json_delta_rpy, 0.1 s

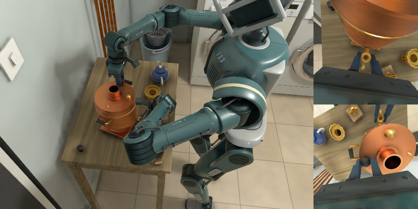R 502 56 246, -1 -1 -100, -4 100 -1, 27. L 389 137 109, 54 -8 -84, -15 -99 0, 27. Base. Camera 160 772 1074, 15 -60 -79, -96 -26 2

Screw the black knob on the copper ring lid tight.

{"right": {"rotation": {"roll": 0.0, "pitch": 0.0, "yaw": -11.4}, "grip": 0.21}, "left": {"grip": 0.21}}
